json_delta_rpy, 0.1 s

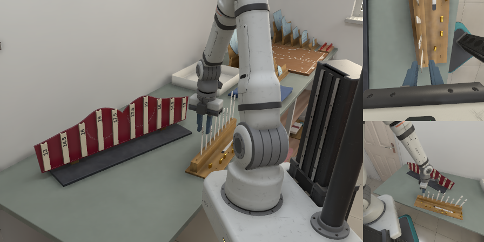R 70 -382 158, 0 0 -100, -74 67 0, 22. Base. Camera 461 682 768, -25 -85 -46, -97 26 4

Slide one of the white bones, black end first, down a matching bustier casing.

{"arm": {"grip": 0.00}}
